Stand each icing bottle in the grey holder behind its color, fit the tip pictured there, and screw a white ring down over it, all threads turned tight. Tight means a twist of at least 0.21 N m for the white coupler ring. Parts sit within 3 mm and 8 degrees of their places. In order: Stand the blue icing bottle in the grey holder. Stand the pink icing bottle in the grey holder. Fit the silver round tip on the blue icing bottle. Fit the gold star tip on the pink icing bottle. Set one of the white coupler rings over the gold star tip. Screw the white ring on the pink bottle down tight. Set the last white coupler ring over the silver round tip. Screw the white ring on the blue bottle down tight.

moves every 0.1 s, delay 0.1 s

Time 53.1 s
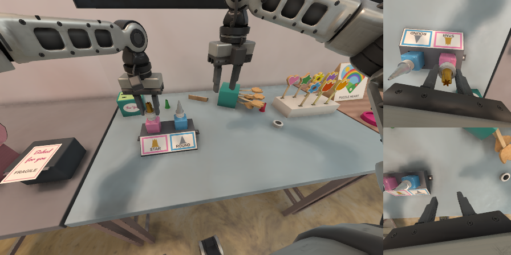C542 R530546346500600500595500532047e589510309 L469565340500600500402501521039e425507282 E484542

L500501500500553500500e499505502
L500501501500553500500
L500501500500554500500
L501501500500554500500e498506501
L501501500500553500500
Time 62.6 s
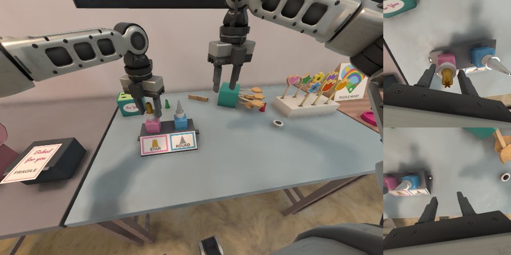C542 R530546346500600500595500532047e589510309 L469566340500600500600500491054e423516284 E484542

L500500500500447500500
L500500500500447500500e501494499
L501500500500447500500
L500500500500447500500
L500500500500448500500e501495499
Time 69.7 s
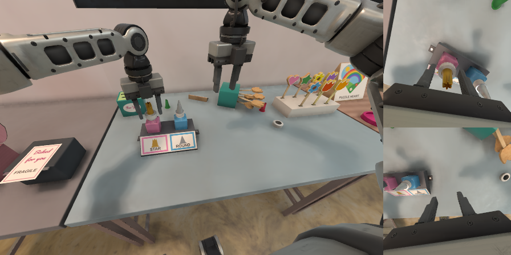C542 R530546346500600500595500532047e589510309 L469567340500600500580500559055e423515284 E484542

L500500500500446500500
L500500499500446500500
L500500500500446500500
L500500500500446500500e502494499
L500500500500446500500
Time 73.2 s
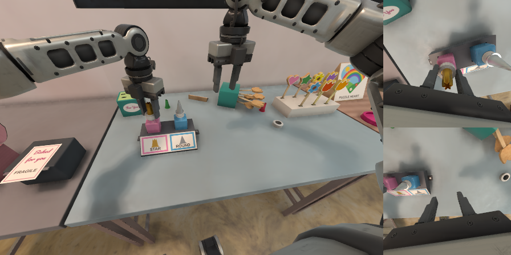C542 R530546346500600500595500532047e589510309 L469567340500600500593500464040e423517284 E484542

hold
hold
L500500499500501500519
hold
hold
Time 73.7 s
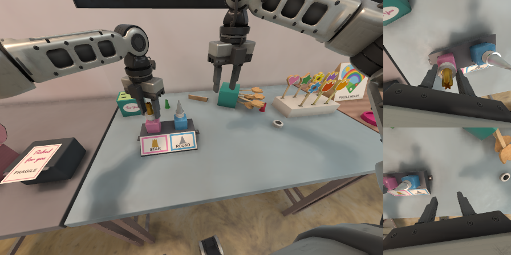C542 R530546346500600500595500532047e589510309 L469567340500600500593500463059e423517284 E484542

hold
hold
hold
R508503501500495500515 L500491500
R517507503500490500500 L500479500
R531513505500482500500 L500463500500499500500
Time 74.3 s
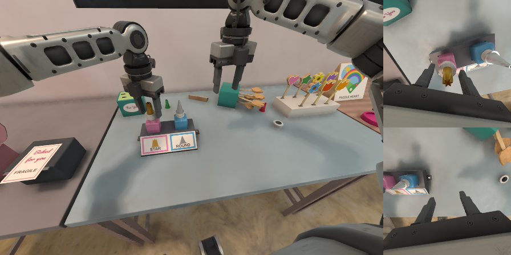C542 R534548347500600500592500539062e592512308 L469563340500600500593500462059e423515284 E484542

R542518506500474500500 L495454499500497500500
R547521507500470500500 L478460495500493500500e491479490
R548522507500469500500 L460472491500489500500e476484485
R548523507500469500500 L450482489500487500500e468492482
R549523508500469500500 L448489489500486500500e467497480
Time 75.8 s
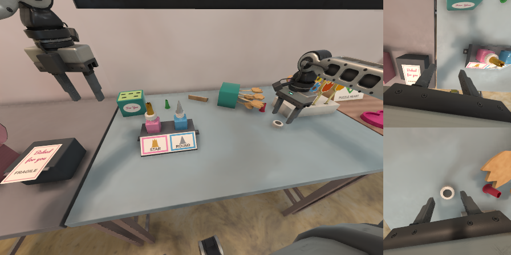C542 R600583356500600500468500595062e619529287 L431546332500600500600500499059e401508268 E484542

hold
hold
hold
hold
R499507500
R499514500
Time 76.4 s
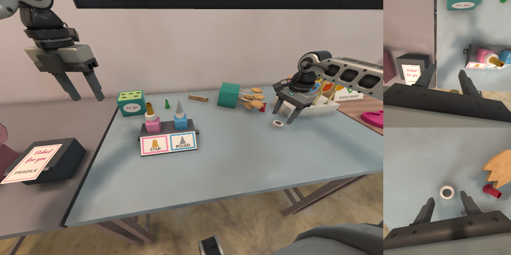C542 R600584357500600500468500595062e618530287 L431546332500600500600500499059e401508268 E484542

R500518500
R500519500
R500515500
R500509500
R500504500
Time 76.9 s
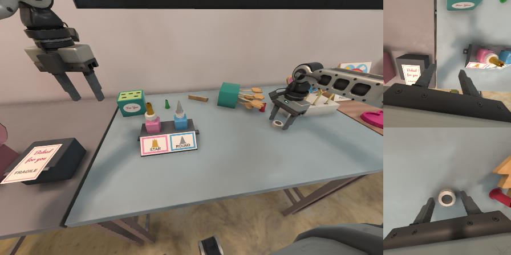C542 R600592357500600500468500595062e618531287 L431546332500600500600500499059e401508268 E484542

hold
hold
R500500499500500500472
hold
hold
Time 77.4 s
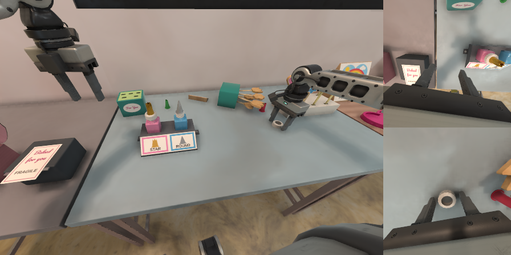C542 R600593357500600500468500595039e618531287 L431546332500600500600500499059e401508268 E484542

hold
hold
R500500500500500500494
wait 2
R500494500500499500500
R496487500500496500500
R484480499500489500500
R472475497500481500500
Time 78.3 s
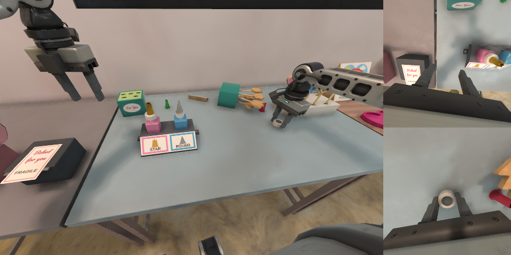C542 R598589356500600500463500593039e618530287 L431546332500600500600500499059e401508268 E484542

R462473495500475500500
R456472494499473500500e491490511
R453473494499472500500e489488513
R452474494500472500500
R452475494500472500500
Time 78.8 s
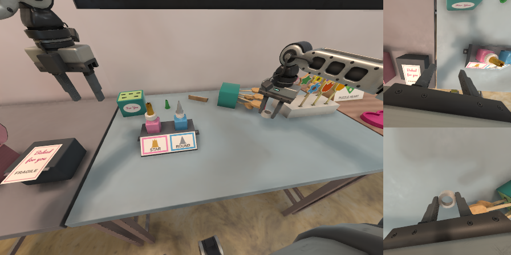C542 R575574354501600500424500565039e613526294 L431546332500600500600500499059e401508268 E484542

R452475494499472501500
R452476494499472501500
R451477494500472500500
R451478494500472500500
R450479493500472500500e470485518
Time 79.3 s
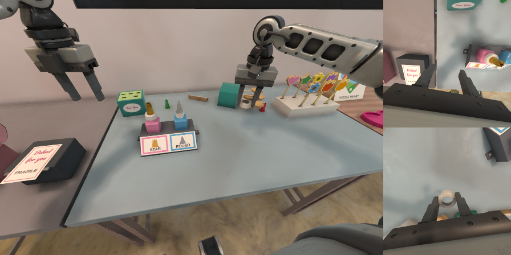C542 R548561350501600500401501515039e600520305 L431546332500600500600500499059e401508268 E484542

R450479494500472501500
R450480494500472501500
R449482494500472500500
R449484493500472500500
R448486493500472500500
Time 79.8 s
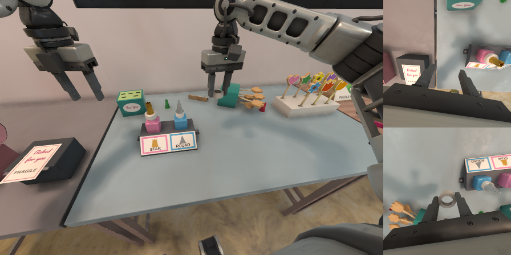C542 R520550347500600500408500462039e579513314 L431546332500600500600500499059e401508268 E484542

R449489493500473500500
R453497494500475501500
R460506495500478501500
R475511497500484500500e482501501
R489512499500491500500
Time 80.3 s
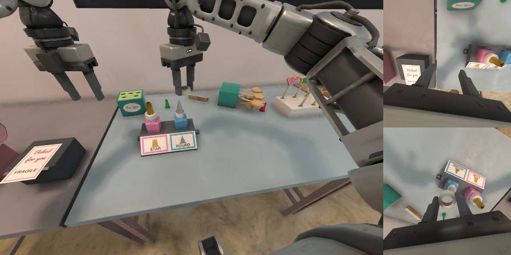C542 R497547344500600500433500426039e561511318 L431546332500600500600500499059e401508268 E484542

R498507500500496501500
hold
hold
R500500500
R500501500
R500506500
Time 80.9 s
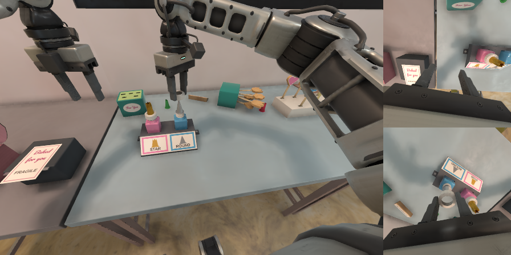C542 R494551344500600500440500420039e559512318 L431546332500600500600500499059e401508268 E484542

R500512500
R500518501
R500521501
R500520500
R500518500
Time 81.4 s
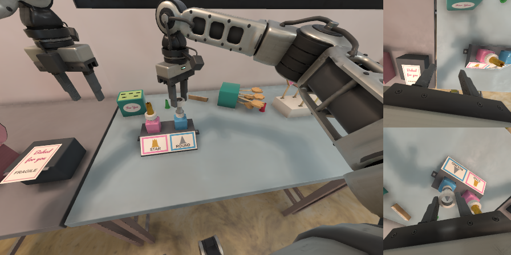C542 R494559344500600500440500420039e560517319 L431546332500600500600500499059e401508268 E484542

R500513500
R500509499
R500506500
R500505500
hold
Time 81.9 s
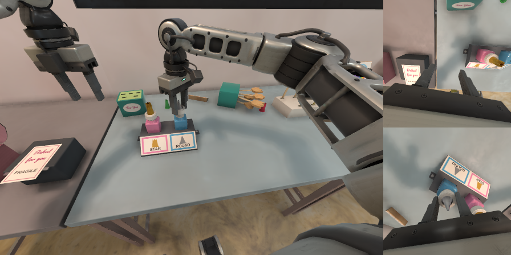C542 R494565344500600500440500420038e561519319 L431546332500600500600500499059e401508268 E484542

hold
hold
R500502500500522500500
R500502500500545500500
R500502500500553499500
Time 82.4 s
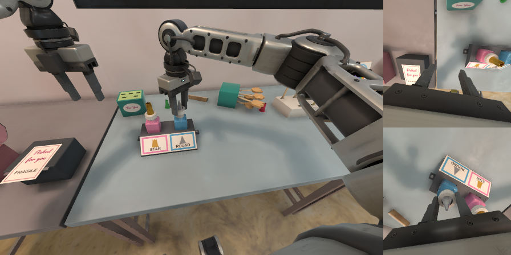C542 R494565344499600500423500436039e561519319 L431546332500600500600500499059e401508268 E484542

R499501500500554499500
R499501500500554500500
R500501500500554500500e500494499
R500501500500554500500
R500501500500553500500
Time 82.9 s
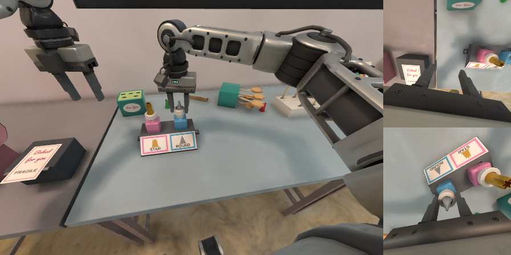C542 R494565344500600501405500532039e561517319 L431546332500600500600500499059e401508268 E484542

R499501500500553500500
R499501501500553500500
R499501501500553500500
R500501501500554501500
R500501500500554501500e500494499
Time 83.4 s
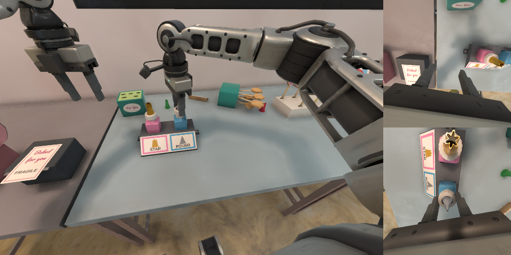C542 R493565344501600500477500597039e561515319 L431546332500600500600500499059e401508268 E484542

R500501500500553500500
R500501501500553500500
R500501501500554500500
R500501501500554500500
R500501501500553500500
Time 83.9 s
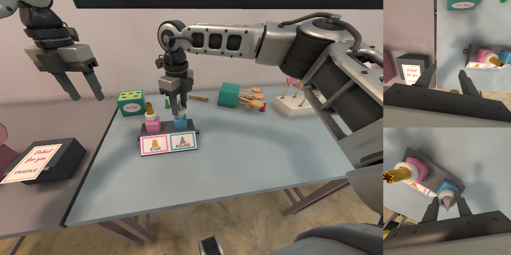C542 R494565344500600500571500570039e561512318 L431546332500600500600500499059e401508268 E484542

R500501500500553500500e500492498
R500501500501553500500
R500501500501553500500
R500501501500554500500
R500501500500554500500
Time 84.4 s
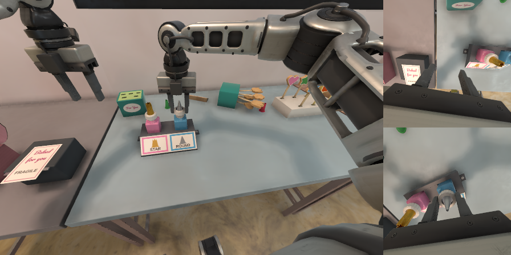C542 R494566344500600500597500476039e560509317 L431546332500600500600500499059e401508268 E484542

R500501500500553500500
R500501500500553500500
R500501500500553500500e498491497
R500501500500553500500
R500501500500550500500
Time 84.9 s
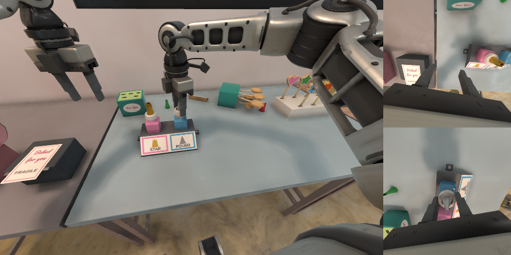C542 R494566344500600500531500405039e560505316 L431546332500600500600500499059e401508268 E484542

R500501500500531500500
R500501500500511500500 L500500500
hold
hold
R500501500500499500516
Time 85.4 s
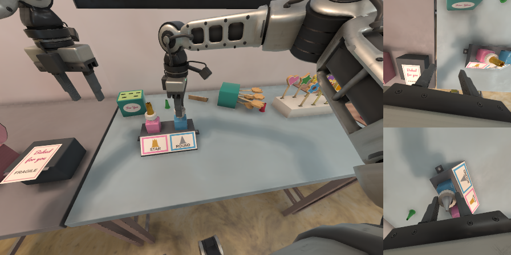C542 R494566344500600500493500400039e560504315 L431546332500600500600500499059e401508268 E484542

hold
hold
hold
R500500500500496500500
R500499500500478500500
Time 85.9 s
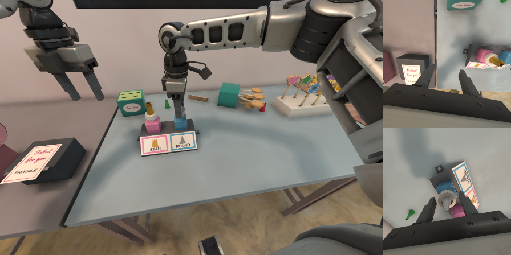C542 R494566344500600500494500400055e560504315 L431546332500600500600500499059e401508268 E484542

R499499500500458500500
R499499500500449500500
R500500501500447500500
R500500500500447500500
R500500500500447500500
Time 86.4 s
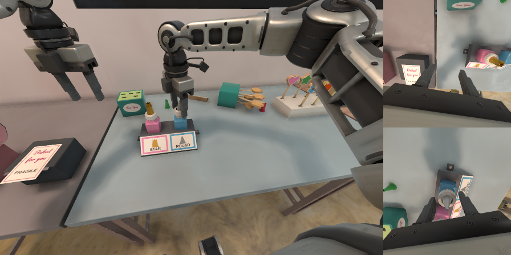C542 R494566344500600500570500429055e560508317 L431546332500600500600500499059e401508268 E484542

R500500500500447500500
R500500500500447500500
R500500500500447500500e501504501
R500500500500447500500
R500500500500447500500
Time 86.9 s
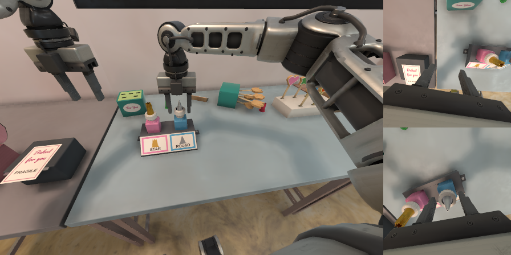C542 R494566344500600500598500522055e561511318 L431546332500600500600500499059e401508268 E484542

R500500500500447500500
R500500500500447500500
R500500500500447500500
R500500500500447500500
R500500500499447500500e500502500
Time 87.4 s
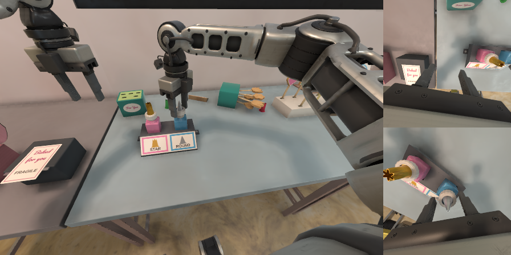C542 R494566344500600500533500594055e561515318 L431546332500600500600500499059e401508268 E484542

R500500500499448500500
R500500500500448500500
R500500500500447500500
R500500500500447500500
R500501500500447500500
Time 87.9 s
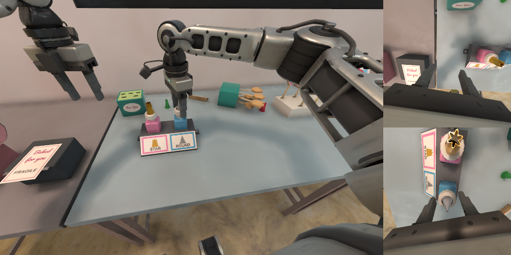C542 R494565344501600500438500578055e561516319 L431546332500600500600500499059e401508268 E484542

R500500500500447500500
R500500500500447500500
R500500500499447500500e500500500
R500500500499447500500
R500500500500447500500
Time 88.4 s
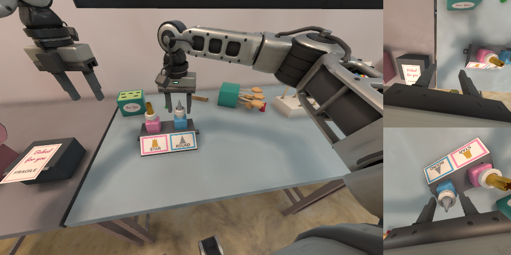C542 R494565344500600500401500489055e561518319 L431546332500600500600500499059e401508268 E484542

R500501500500447500500
R500500500500450500480
R500500500500468500500
R500500500500490500500
R500500500500518500500
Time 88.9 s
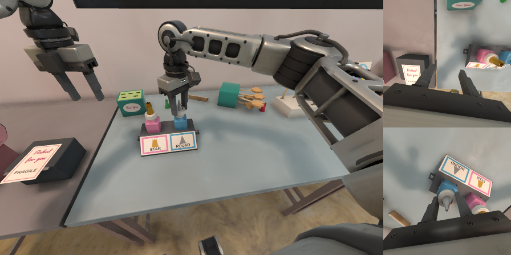C542 R494565344500600500438500422039e561520319 L431546332500600500600500499059e401508268 E484542

R500500500500542500500
R500501500500552500494
R500501500500553500500
R500500500500553500500e500494499
R500500500500554500500
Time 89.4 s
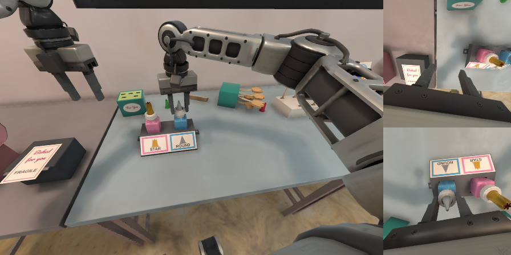C542 R494566344500600500400500491039e561518319 L431546332500600500600500499059e401508268 E484542

R500500500500554500500
R500500499500553500500
R499500499500553500500
R499500500500553500500
R499500500500553500500
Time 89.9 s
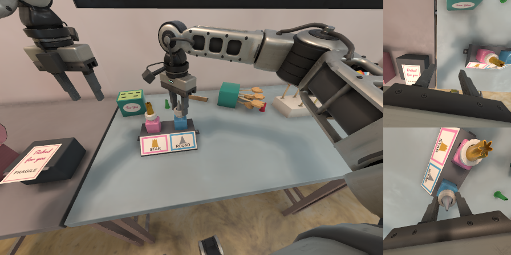C542 R494566344500600500441500580039e561516319 L431546332500600500600500499059e401508268 E484542

R500501500500554500500e499493499
R500501500500554500500
R500501500500553500500
R500501500500553500500
R500501500500554500500
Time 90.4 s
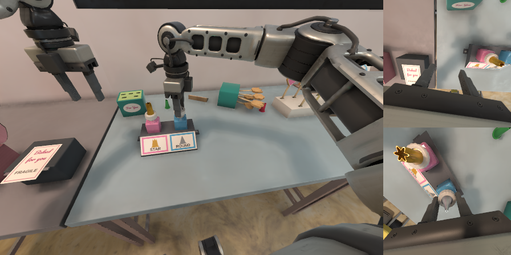C542 R494566344500600500537500593039e561514318 L431546332500600500600500499059e401508268 E484542

R500501500500554500500
R499500500500553500500
R499500500500553500500e499493498
R499500500500553501500
R500500500500553501500
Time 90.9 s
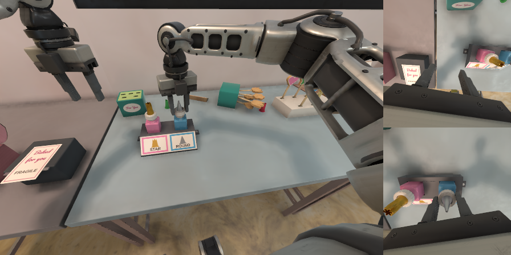C542 R494566344501600500599499517039e561511317 L431546332500600500600500499059e401508268 E484542

R500500500500553500500
R499500500500554500500
R499500500500554500500e499491497
R500500500500553500500
R500500500500553500500
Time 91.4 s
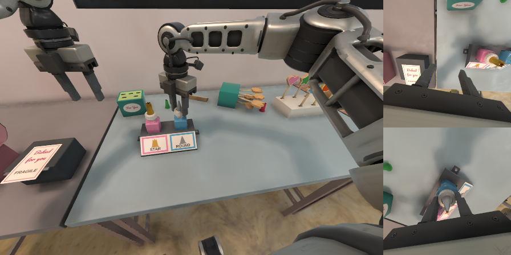C542 R494566344500600500566500425039e560507316 L431546332500600500600500499059e401508268 E484542

R500500500500553500500
R500500500500550500500
R500500500500531500500
R500500500500511500500
hold
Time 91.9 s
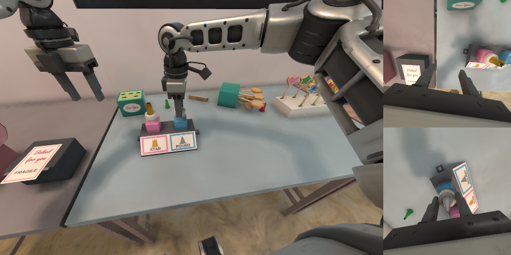C542 R494566344500600500494500400039e560505316 L431546332500600500600500499059e401508268 E484542

hold
R500500500500499500515
hold
hold
hold
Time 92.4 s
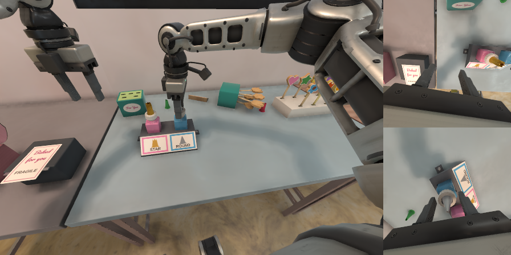C542 R494566344500600500494500400054e560505316 L431546332500600500600500499059e401508268 E484542

R500500500500497500500
R500500500500478500500
R500500500500458500500
R500500500500449500500
R500500500500447500500
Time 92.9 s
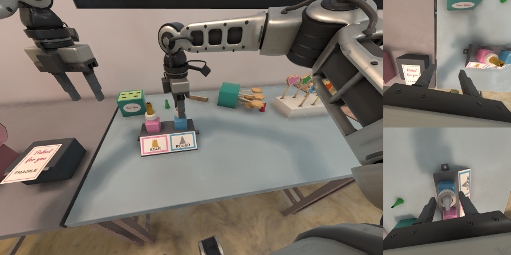C542 R494566344500600500545500411054e560507316 L431546332500600500600500499059e401508268 E484542

R500500500500447500500
R500500500500447500500
R500500500500447500500
R500500500500447500500e500504501
R500500500500447500500
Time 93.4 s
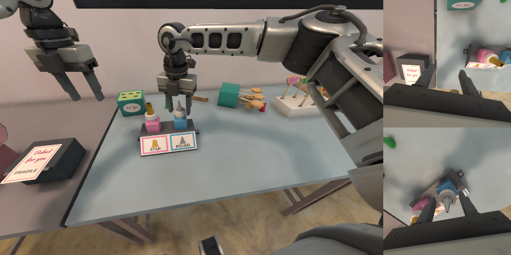C542 R494566344500600500600500491054e561511317 L431546332500600500600500499059e401508268 E484542

R500500500500447500500
R500500500500447500500
R500500500500447500500
R500500500500447500500
R500500500499447500500
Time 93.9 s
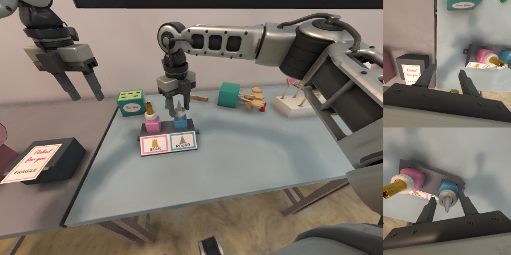C542 R494566344500600500560500580054e561514318 L431546332500600500600500499059e401508268 E484542

R500501500499447500500e501502500
R500500500500447500500
R500499500500447500500
R500500500500447500500
R500501500500447501500
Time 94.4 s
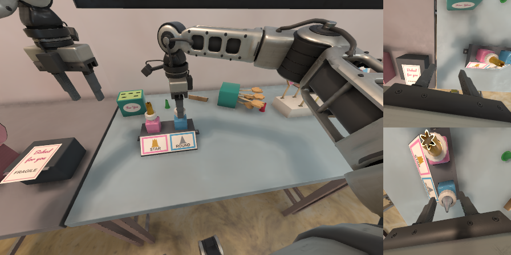C542 R493566344500600500464500593054e561516319 L431546332500600500600500499059e401508268 E484542

R500501500500447500500
R500500500500447500500
R500499500500447500500
R500500500500448500500
R500500500500448500500
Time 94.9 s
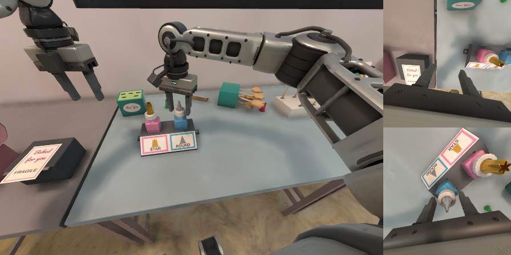C542 R494566344500600500402500519054e561519319 L431546332500600500600500499059e401508268 E484542

R500500500500447499500e499500500
R500500500500447499500
R499500500500447500500
R500500500500450500480
R500500500500467500500
